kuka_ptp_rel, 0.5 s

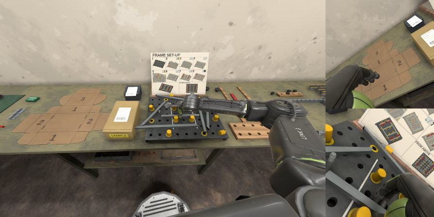R joints 76 47 -92 106 41 -70 77, 532 -199 877, 0 -1 -100, 99 -13 0, 10, tips 15 35 124, 24 60 125, 6 60 125, -10 42 56, -22 42 51. L joints 74 108 -35 121 104 -86 20, 303 431 1178, 0 0 -100, -100 0 0, 96, tips 15 12 123, 21 -106 124, 4 -106 125, -13 -107 122, -28 -104 102. Torso joints 420. Base. Head -10 45. Camera 102 -13 1391, 70 -12 -71, -18 -98 0

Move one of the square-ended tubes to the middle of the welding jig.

R: PTP_REL {A1 -0.08, A2 -0.02, A3 0.00, A4 0.01, A5 -0.09, A6 0.00, A7 0.06}
R: GRIP(16.9)
R: SET_thumb({thumb_x -1.2, thumb_y -21.2, thumb_z 5.7})
R: SET_index({index_x 1.1, index_y 12.0, index_z 2.7})
R: SET_middle({middle_x 0.6, middle_y 13.1, middle_z 4.1})
